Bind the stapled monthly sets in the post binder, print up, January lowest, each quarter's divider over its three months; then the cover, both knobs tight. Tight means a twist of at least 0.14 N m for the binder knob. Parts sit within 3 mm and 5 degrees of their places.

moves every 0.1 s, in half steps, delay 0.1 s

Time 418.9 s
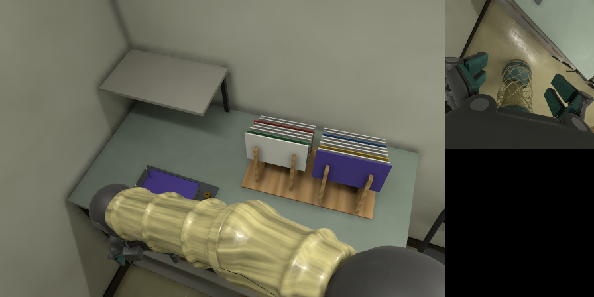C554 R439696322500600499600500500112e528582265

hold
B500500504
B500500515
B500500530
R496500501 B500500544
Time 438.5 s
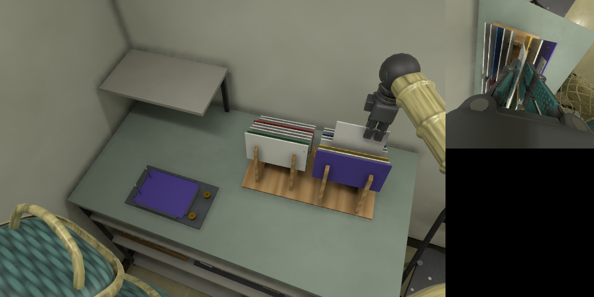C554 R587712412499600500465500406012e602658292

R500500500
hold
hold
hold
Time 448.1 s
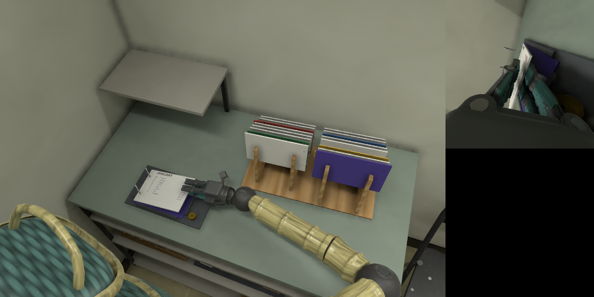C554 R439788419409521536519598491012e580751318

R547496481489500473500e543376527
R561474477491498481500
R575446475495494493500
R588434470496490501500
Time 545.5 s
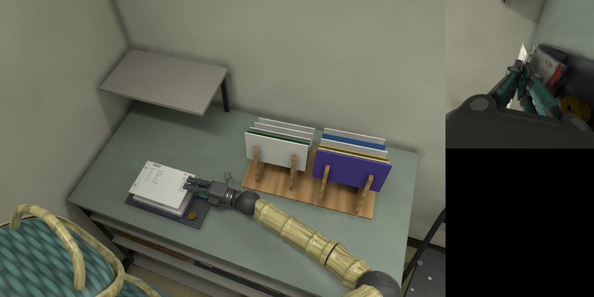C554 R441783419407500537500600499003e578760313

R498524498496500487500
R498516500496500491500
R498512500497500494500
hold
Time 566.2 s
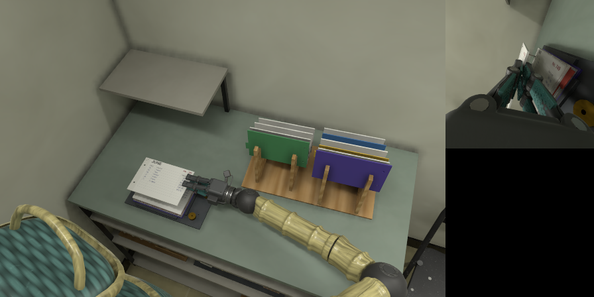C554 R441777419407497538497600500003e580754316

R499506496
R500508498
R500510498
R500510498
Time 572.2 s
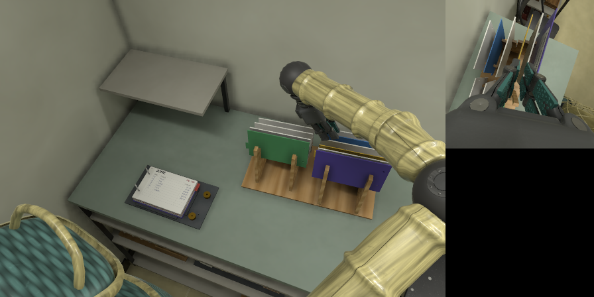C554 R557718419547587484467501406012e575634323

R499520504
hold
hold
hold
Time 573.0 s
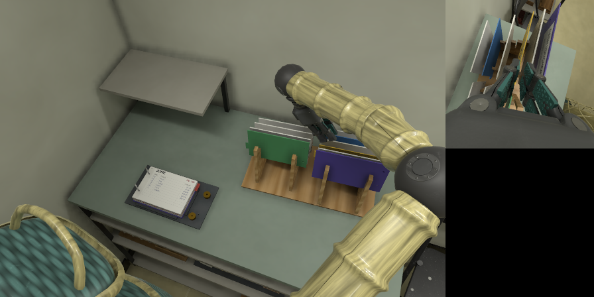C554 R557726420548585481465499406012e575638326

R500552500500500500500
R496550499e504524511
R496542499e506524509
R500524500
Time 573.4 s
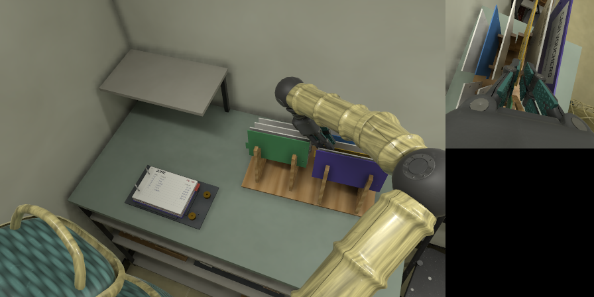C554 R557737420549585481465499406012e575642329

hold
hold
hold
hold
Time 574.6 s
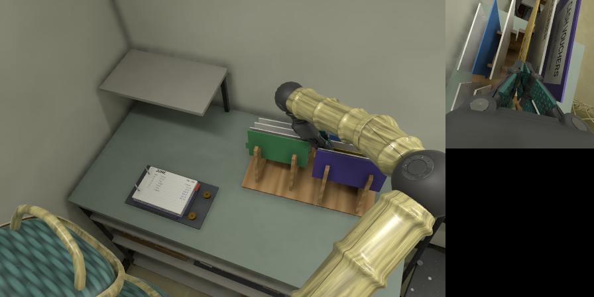C554 R557738420548586482465499406002e576642328

R515412493505500515500e525476449
R517396493507500519500e528474440
R515390493509502527500e533478435
R507394495512502534500e537490435
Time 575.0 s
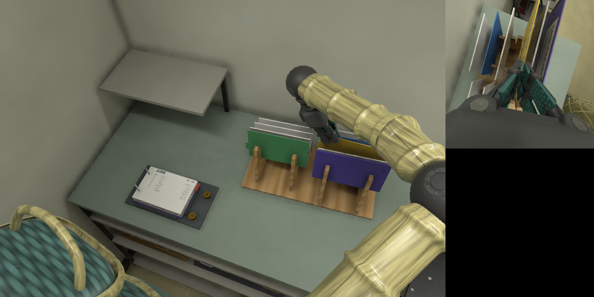C554 R561715418533593487465499406002e582637315

R505408495515500540500e543506433
R509428492516500546500e547522433
R522448488517500550500e553538430
R537462481517500550500e556552427
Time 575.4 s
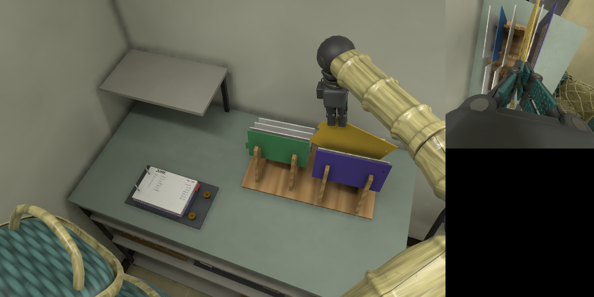C554 R563698416500600500466500406002e592641299

R545472478517500550500e555558429
R547480478517502550500e549562432
R547496478517502550500e545568435
R549512477517500550500e542576438
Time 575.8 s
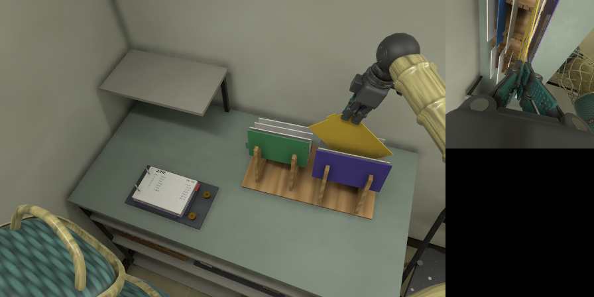C554 R572693412468594511465499406002e603654284

R551522477517500550500e536578441
R551526477516502546500
R545534480516500542500
R540540483515500538500
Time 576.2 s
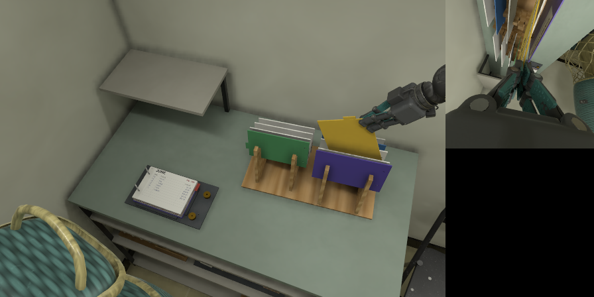C554 R583697407437574523465499406002e610669273

R536542486512500532500
R532538486509500529500
R521534490505500519500
R509530494504500509500
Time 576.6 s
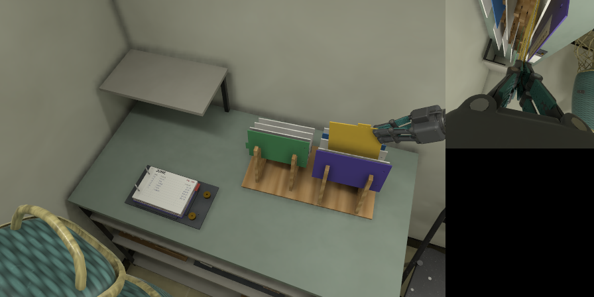C554 R591706404421554529465499406002e612679269

R500516500
R496504501
Re500506500
hold
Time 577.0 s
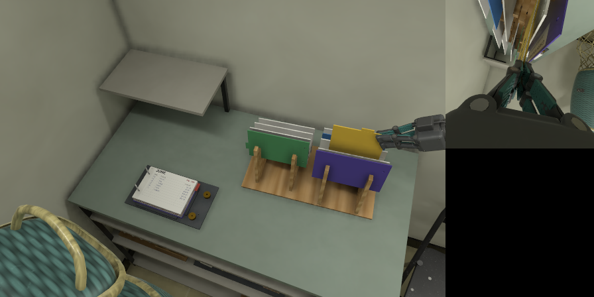C554 R592709403420552529465500406002e612681268

hold
hold
hold
R496500501500500500510
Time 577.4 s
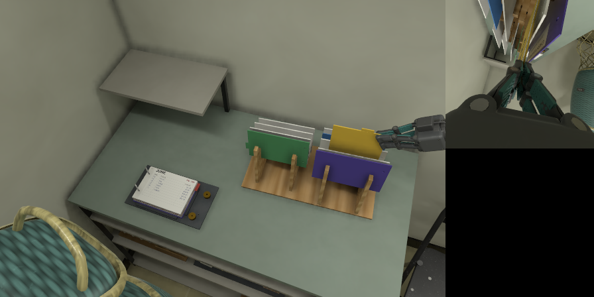C554 R592709403420552529465500406002e612681268

R498500500500500500506
hold
hold
R496498501497500494500
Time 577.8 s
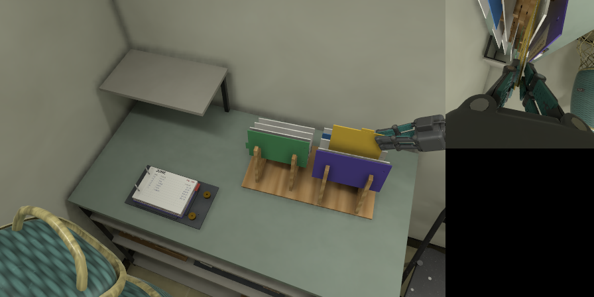C554 R592709403420552529465499406012e612681269

R492496501493500483500
R487496504491500471500
R483492505487500460500
R483492505483500452500e490450522
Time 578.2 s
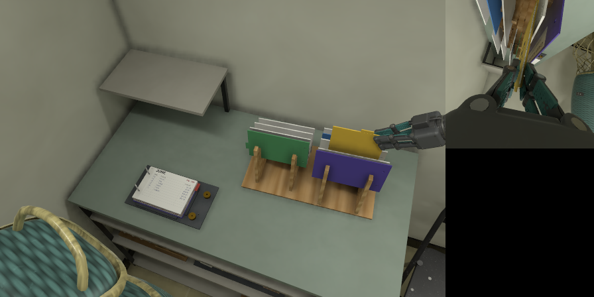C554 R590709404432569525465499406012e611674270

R483490507481500449500e486448527
R483492507480500447500
R483492507480498447500
R483488505481498449500
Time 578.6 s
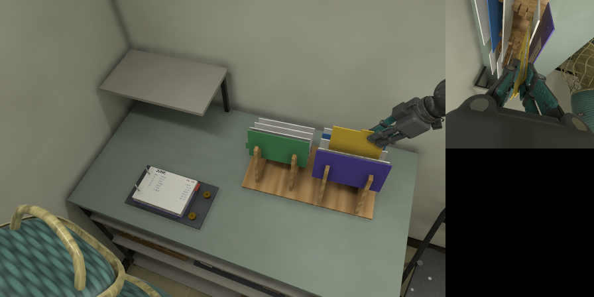C554 R587708405459590515465500406012e607662277

R483488505483500450500e473444543
R485492505484500456500
R489494504488500468500
R492496503492500479500
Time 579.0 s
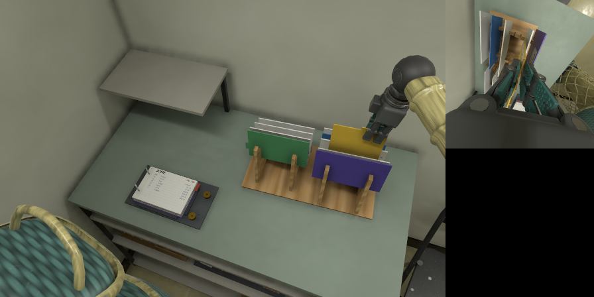C554 R584706406495600502465500406012e602651285

hold
hold
hold
hold
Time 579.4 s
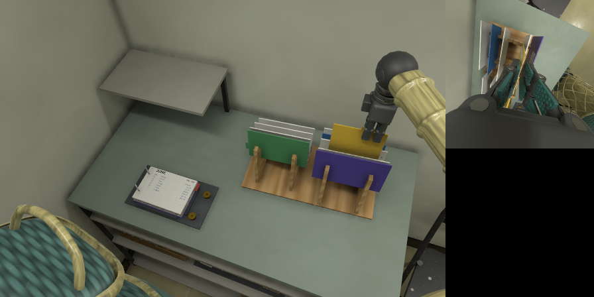C554 R584706406499600500465500406012e601649287

hold
hold
R496498501
hold
hold
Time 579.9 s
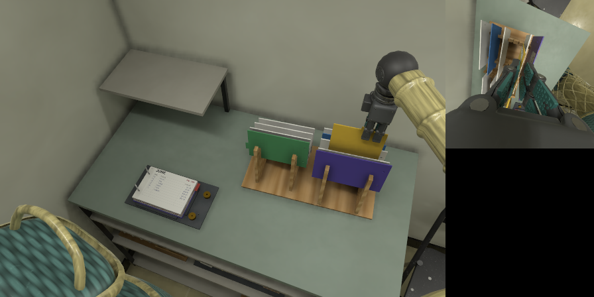C554 R584706407498600500465500406012e601649287

hold
R498498498500500500488
hold
R498500500
hold
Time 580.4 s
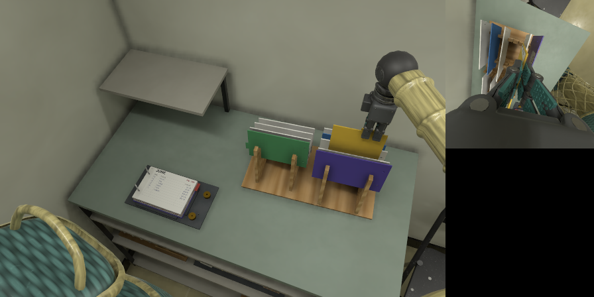C554 R583706406498600500465500406002e601649287

hold
hold
R498472500
R500440502e492482501
R501408506e487472506
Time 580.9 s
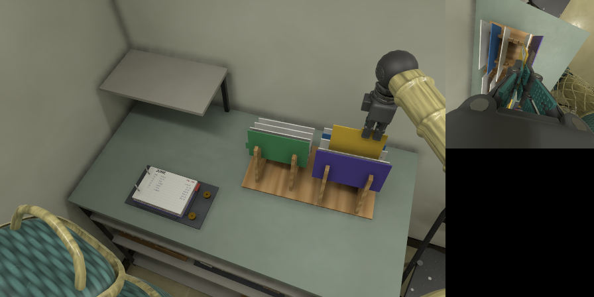C554 R584702407498600500465500406002e600647287

R499392508e482466511
R491384508502496502500e479460508
R476394502509492506500e487468494
R446432495521484515500e507496470
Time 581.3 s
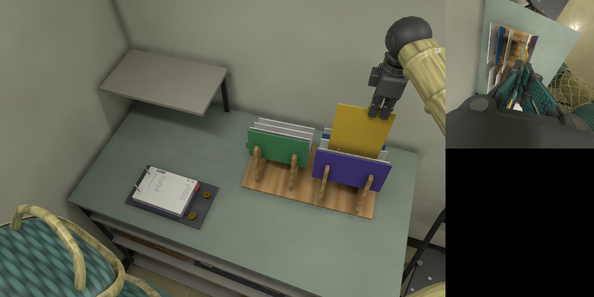C554 R582676408496600503468502405002e596640288

R417474490530476523500e526524453
R405504488533472529500e535546447
R403518489534470531500e536556449
R399532490534470531500e534562453
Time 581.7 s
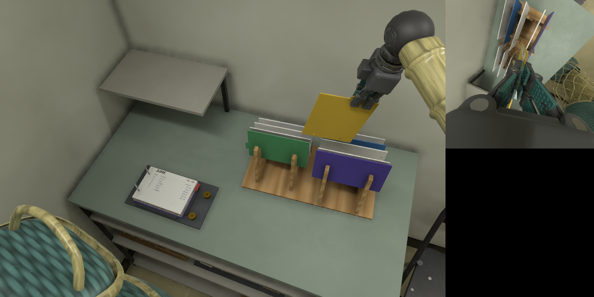C554 R565674406479595522483518403002e602647277

R396540488534468531500e531566460
R396550486532466531500e529572468
R396562488532466531500
R399572490532468529500
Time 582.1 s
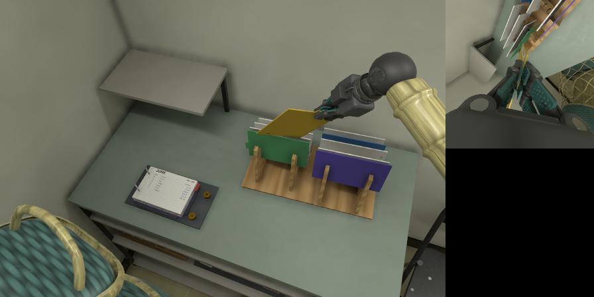C554 R540685404449578536501543410002e608661271

R401578491531468527500
R403582493529470525500e515580505
R404586497529470525500
R409590500530472523500
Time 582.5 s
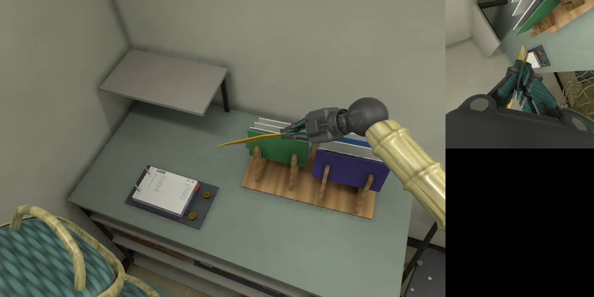C554 R519702403428558537511563423002e611677272

R409592502530474523500
R408590506532478521500e496556543
R408590510532480521500e492538548
R409588512532482519500e486540561
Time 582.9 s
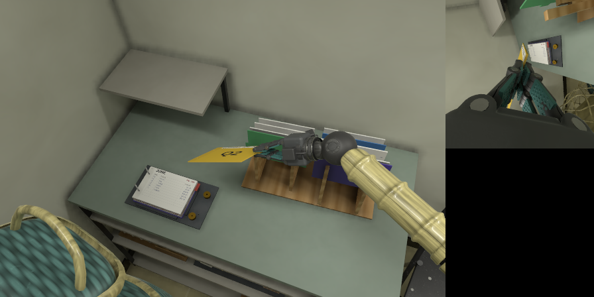C554 R500721404414537535512581443002e610689281

R409588514531484517500e482556570
R407584516531488513500e478564571
R406586519529492513500e472574574
R402580519528494511500e465576577
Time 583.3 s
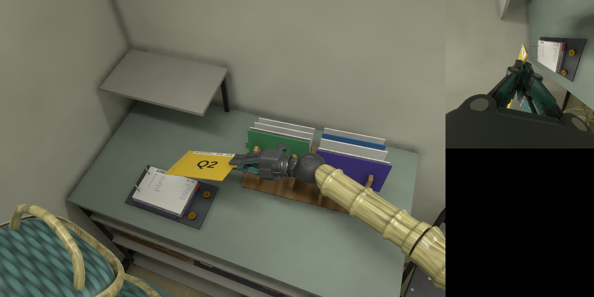C554 R483736408408521533507592461002e606702297

R400580520528496509500e460586574
R402574521528500507500e456600563
R404572519525502506500e450616551
R412568518523504506500e448622538
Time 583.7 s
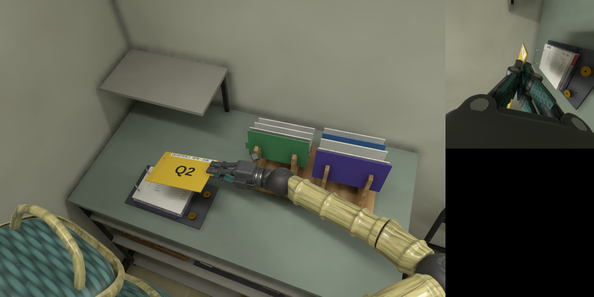C554 R459754414406507534502599484002e596723311

R422564516519504505500e448618526
R433562514515504503500e448608517
R445558510513504504500e451594511
R458556505511502502500e460578503
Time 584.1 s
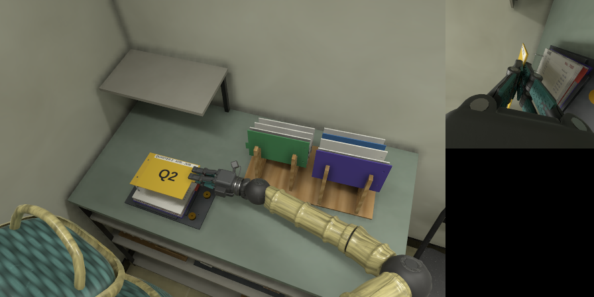C554 R446765418407500536499600495002e586745316

R470552503506502501500e467562498
R482542503504502501500e477544496
R490532500
R494520499
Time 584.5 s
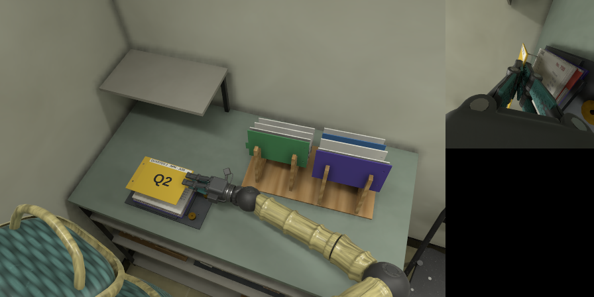C554 R441776419407498537497600500002e580755316

hold
R500500500
hold
hold
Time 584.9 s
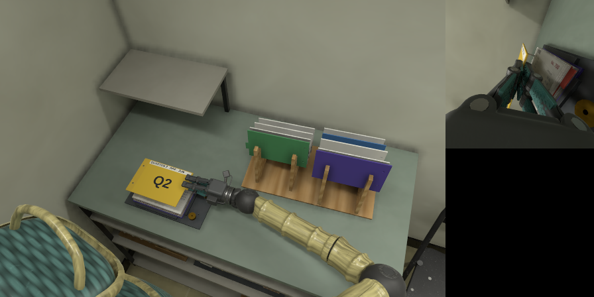C554 R440777419407498538498600500002e580755316

hold
hold
hold
R500500500
R502500500
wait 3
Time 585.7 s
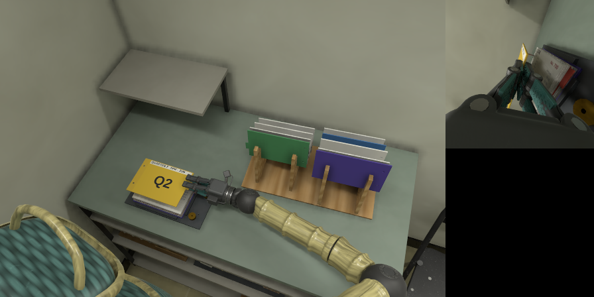C554 R441777419407498538498600500002e580755316

R500504500
R502508502
R502508502
R500508500
R500510500
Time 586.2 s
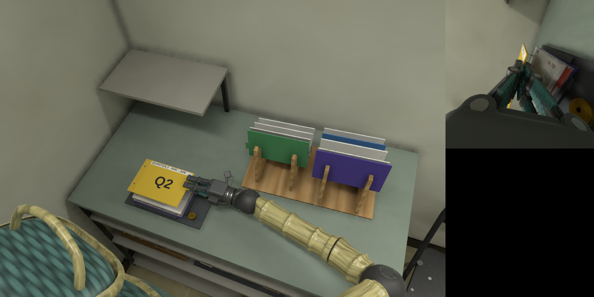C554 R441779419407498537498600500002e580756315

R500510500
R500510500497500496500
R500512500497500494500
R500514500496500491500
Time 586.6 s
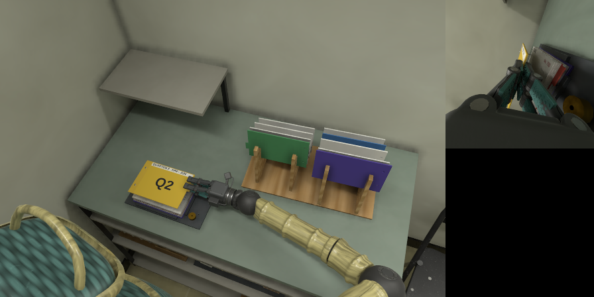C554 R441782419407500538500600499002e580755316

R498516500494500491500
R498512502496500491500
R498512502496500491500
hold
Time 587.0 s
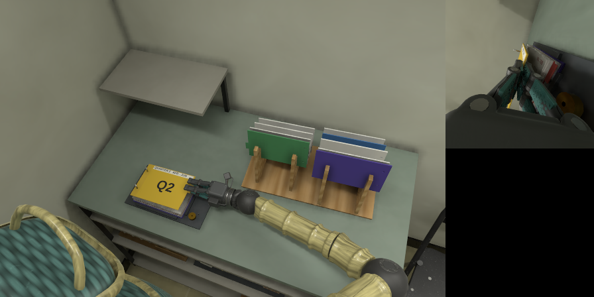C554 R441785419408508537507600496002e581749320

hold
hold
R500500500500500500510
R500500500500500500506
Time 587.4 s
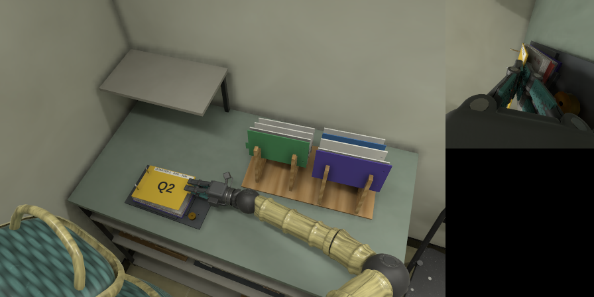C554 R441785419408509537508600495004e581748320

hold
hold
R502500498500500498500
R519498491496500489500
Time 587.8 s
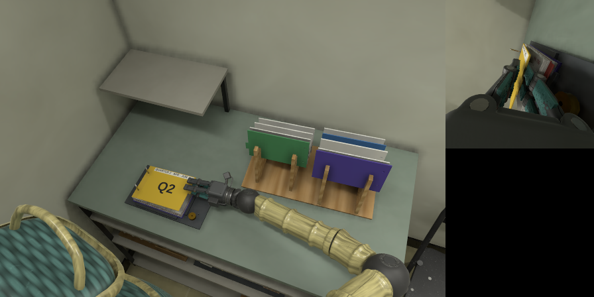C554 R441785419408509537508600495012e582748320

R538496485492500479500
R549486481490500475500
R553478478490500477500
R563458468492500491500e545412470
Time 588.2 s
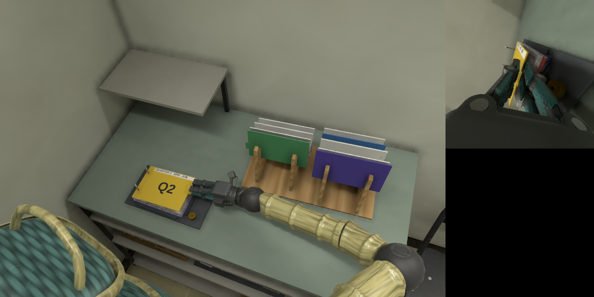C554 R449783415410525537522597489012e590724322

R575440452495502507500e555466421
R589440440499502516500
R596448434500504520500
R596458436498504521500
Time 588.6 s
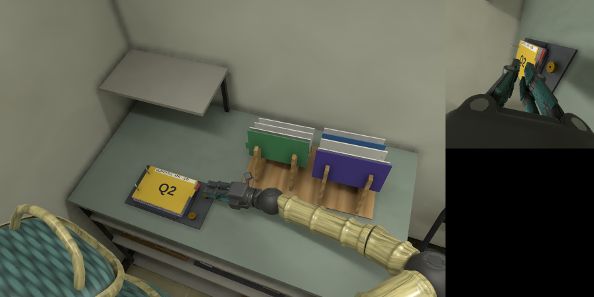C554 R467772404410521538517598486012e602721299

R598462434496504521500
R600462434493506519500
R602460435492508514500
R601456439489508508500
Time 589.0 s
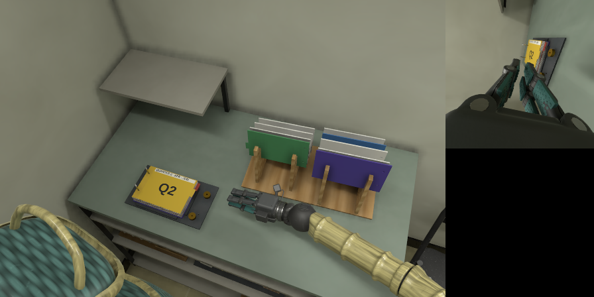C554 R489763390410510542502598482012e610718271

R600452446484508501500
R589452454481508495500e512442396
R577454464480508489500e505460404
R570458473479510487500e502458418
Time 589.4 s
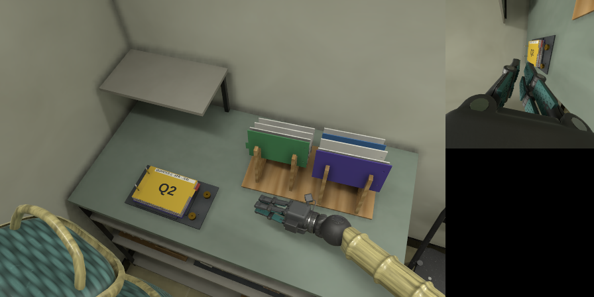C554 R511752377414519547503595468012e613705248

R558460484481510485500
R543464492481508483500
R538466497478508481500
R537466502478510481500
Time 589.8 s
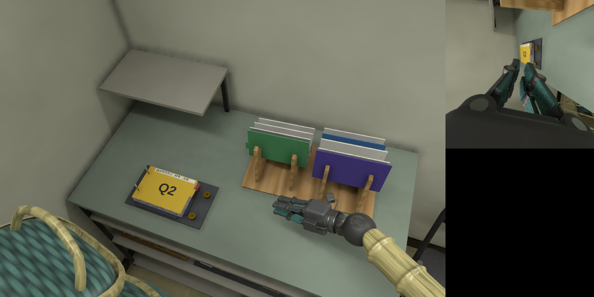C554 R523744375421536549511588453012e613695238

R530466509478512480500
R523466516477514476500
R519466527475516474500
R514464542472520470500e498434559
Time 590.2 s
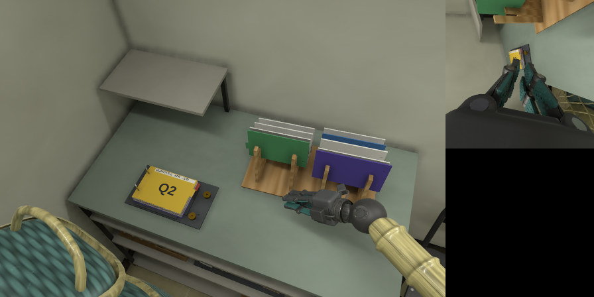C554 R529737378434558548520575437012e613685240

R505466554470524469500e495420584
R493470564470526467500e487402608
R484472572472528466500
R478478573476528468500
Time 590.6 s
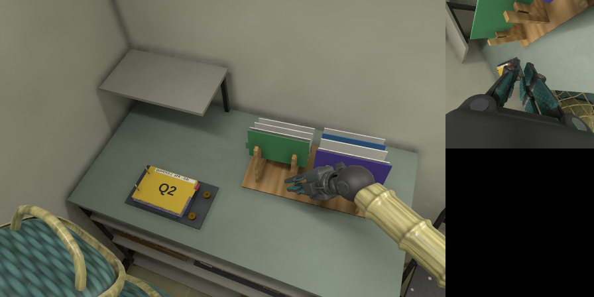C554 R529731391460581543521554419012e610664262

R474482570479526471500
R473484568479526471500
R469486568479526471500e426408631
R467488569479526473500
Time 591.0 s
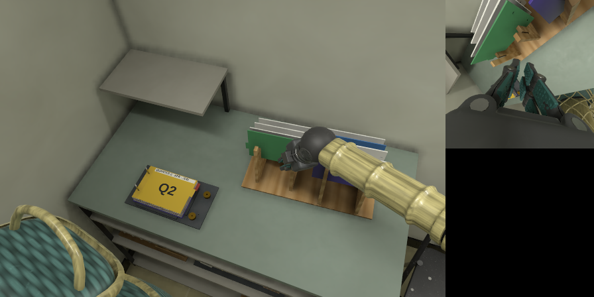C554 R524727406487593534514536408012e597642290

R465490567481526473500
R465490567481526471500
R463492567479528471500e388446623
R461494568479528471500e383462620
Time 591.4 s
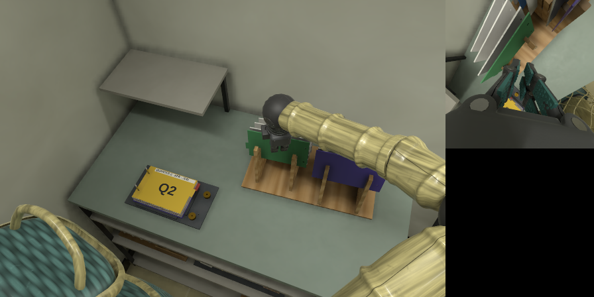C554 R518724421512597519500519402012e575628317

R463496565481528471500e376472615
R461496564481528471500e371484610
R459496564480530469500e367500609
R462500560481528471500
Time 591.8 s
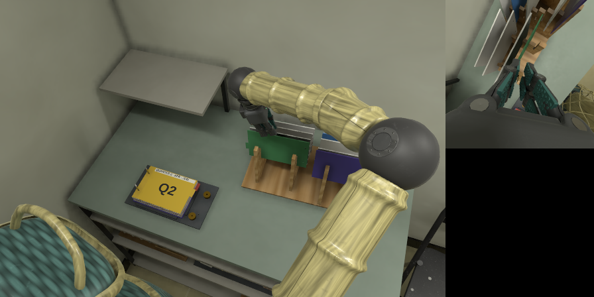C554 R510723435536593498481506402012e548624341

R465508553483524475500
R472512539486518480500
R482518525492512487500
R490514514497506492500
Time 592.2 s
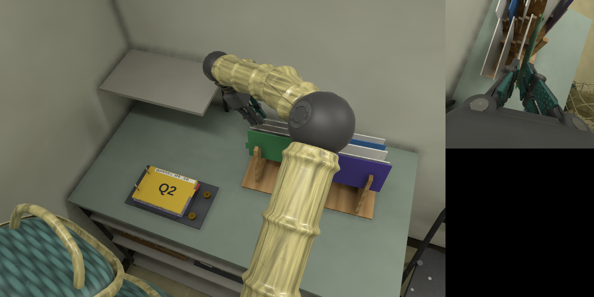C554 R504725444547587483468499405012e528629356

hold
hold
R498500498500500500500
hold
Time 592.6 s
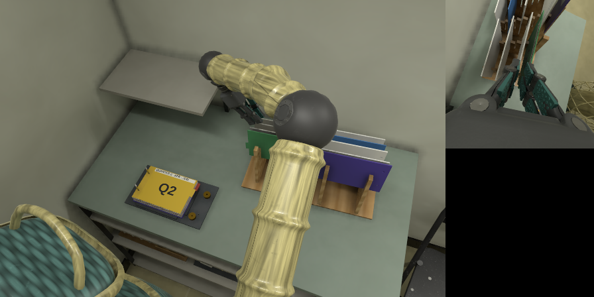C554 R503726445549585482466499406012e526630358

hold
R500500500
hold
hold
